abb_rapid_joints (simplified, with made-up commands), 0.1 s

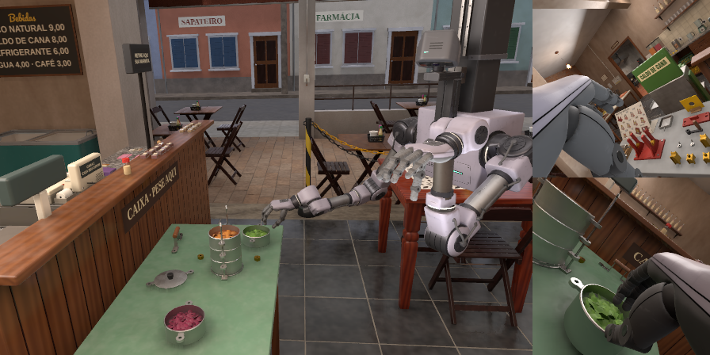R joints -5 30 94 -11 -31 46, 536 -498 870, 45 -17 -88, 82 -30 48, 27, tips 15 26 124, 22 67 125, 5 67 125, -13 68 121, -33 69 109. L joints 52 3 126 0 -106 0, 566 291 1298, 57 5 -82, -82 -2 -57, 96, tips 15 12 123, 26 -105 124, 5 -106 125, -16 -106 122, -40 -102 103. Torso joints 459. Base. Camera 1179 917 1601, -39 -87 -31, -91 42 -3
T_ROB_R: MoveAbsJ [-4.6,30.2,93.8,-11.4,-31.3,46.4], v10, fine, tool0;
T_ROB_R: g_MoveTo 26.5;
T_ROB_R: Set_thumb [15.3,25.8,124.5];
T_ROB_R: Set_index [22.3,67.2,124.9];
T_ROB_R: Set_middle [5.0,67.4,125.2];
T_ROB_R: Set_ring [-12.7,68.2,121.1];
T_ROB_R: Set_little [-32.6,68.6,109.2];
T_ROB_L: MoveAbsJ [51.6,3.0,126.0,0.1,-106.0,0.2], v10, fine, tool0;
T_ROB_L: g_MoveTo 96.0;
T_ROB_L: Set_thumb [15.0,12.0,123.1];
T_ROB_L: Set_index [25.9,-105.4,124.4];
T_ROB_L: Set_middle [5.0,-106.2,125.3];
T_ROB_L: Set_ring [-16.1,-106.4,121.7];
T_ROB_L: Set_little [-39.7,-102.0,103.2];
Set_torso [458.7];
Set_base [0.0,0.0,0.0];

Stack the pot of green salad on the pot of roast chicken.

T_ROB_R: MoveAbsJ [-4.5,29.8,93.0,-11.9,-30.6,46.6], v40, fine, tool0;
T_ROB_R: g_MoveTo 26.9;
T_ROB_R: Set_thumb [14.7,25.1,124.0];
T_ROB_R: Set_index [22.2,67.1,124.9];
T_ROB_R: Set_middle [5.0,67.5,125.2];
T_ROB_R: Set_ring [-13.0,68.8,121.2];
T_ROB_R: Set_little [-32.7,68.3,109.1];
T_ROB_L: MoveAbsJ [51.6,3.0,126.0,0.1,-106.1,0.1], v10, fine, tool0;
